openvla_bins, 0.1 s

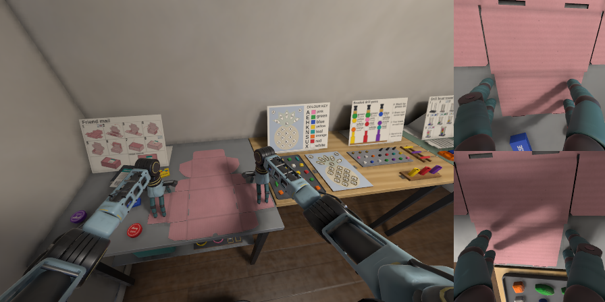R 159 196 762, 1 81 59, -14 -58 80, 112, tips 19 -66 131, 19 64 132, -19 65 131, -19 -66 131. L -302 239 712, 1 81 59, 13 59 -80, 112, tips 19 66 131, 19 -64 132, -19 -65 131, -19 66 131. Base. Camera 1445, 0 -76 -66

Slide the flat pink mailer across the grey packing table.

128 128 127 128 128 128 255 128 128 128 128 128 128 128 128 128 128 128 128 128 128 127 128 128 128 255 128 128 128 128 128 128 128 128 128 128 128 128 128 128 128
